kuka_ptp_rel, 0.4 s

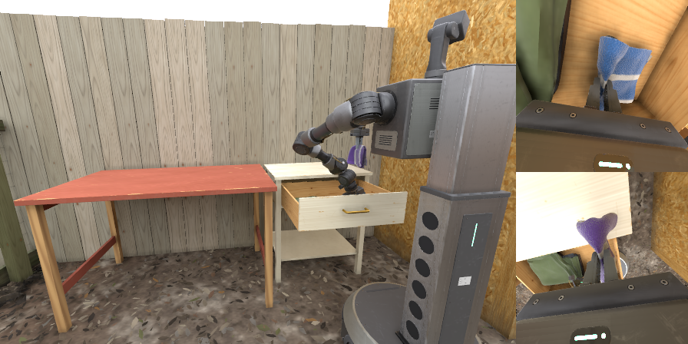R joints 109 -3 -122 57 -73 34 -30, 635 -80 973, -1 0 -100, -2 -100 0, 8. L joints 67 23 -123 108 -27 -26 -23, 353 62 651, 1 -42 -91, 0 -91 42, 8. Torso joints 697. Base. Camera -726 766 1128, 97 -11 -21, -12 -99 -2

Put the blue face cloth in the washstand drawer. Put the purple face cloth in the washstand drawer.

R: GRIP(4.6)
L: PTP_REL {A1 -0.26, A2 -0.10, A3 -0.05, A4 -0.54, A5 -0.02, A6 0.24, A7 -0.26}
L: GRIP(37.3)
